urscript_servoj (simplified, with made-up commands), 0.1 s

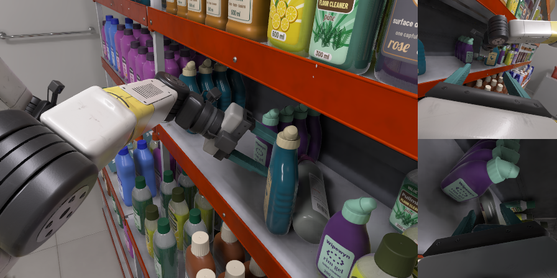R joints -29 51 35 68 86 -76 15, 735 231 79, 83 -24 -51, 45 -28 85, 67. L joints 41 8 -33 129 77 98 34, 417 372 101, 84 -54 -4, -54 -84 0, 90. Camera 467 -283 431, 21 85 -48, 97 -23 2
right: servoj([-0.5095, 0.8868, 0.6160, 1.1879, 1.5049, -1.3327, 0.2579])
right: rq_move(99)
left: servoj([0.7096, 0.1399, -0.5711, 2.2599, 1.3472, 1.7167, 0.5855])
left: rq_move(46)

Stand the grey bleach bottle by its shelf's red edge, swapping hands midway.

right: servoj([-0.5329, 0.9730, 0.6093, 0.9976, 1.5610, -1.3920, 0.0974])
left: servoj([0.7097, 0.1399, -0.5712, 2.2596, 1.3462, 1.7177, 0.5855])
